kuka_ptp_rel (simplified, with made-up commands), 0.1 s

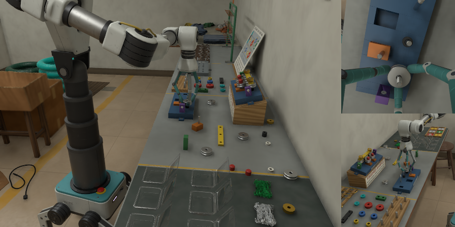R joints 67 1 -93 95 66 -89 100, 440 189 56, 0 1 -100, 100 -8 0, 34, tips 0 -21 199, 20 13 199, -21 13 200. Torso joints 397. Base. Camera 740 -943 544, -29 86 -42, 95 32 0

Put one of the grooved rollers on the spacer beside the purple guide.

PTP_REL {A1 0.29, A2 0.14, A3 0.31, A4 0.34, A5 0.31, A6 -0.34, A7 0.05}
GRIP(32.6)
SET_thumb({thumb_x 0.0, thumb_y -4.5, thumb_z 1.0})
SET_index({index_x 6.7, index_y 4.0, index_z 2.0})
SET_middle({middle_x -7.6, middle_y 3.6, middle_z 2.0})
